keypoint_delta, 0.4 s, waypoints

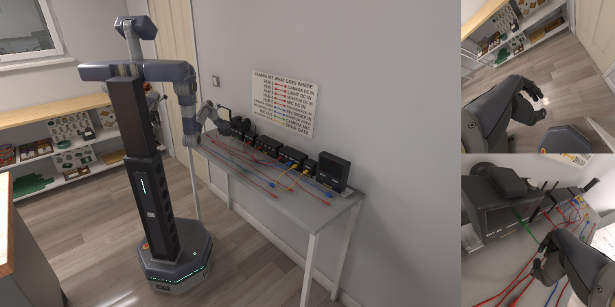R -73 767 1585, -1 99 11, 88 6 -47, 5, tips 17 32 106, 18 62 107, 6 43 74, -10 40 66, -21 39 59. L -568 726 1759, 21 97 -8, 74 -21 -64, 23, tips 15 -28 124, 23 -66 125, 6 -66 125, -10 -40 66, -21 -39 60. Base. Camera 835, -2 49 87, 100 5 0

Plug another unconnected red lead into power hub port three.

R461500519495501479492499507t499501499i500499500m500500501r500500499l500500500 L501500500499501501499500501t500500500m500500500r500500500l500500500 B500500500
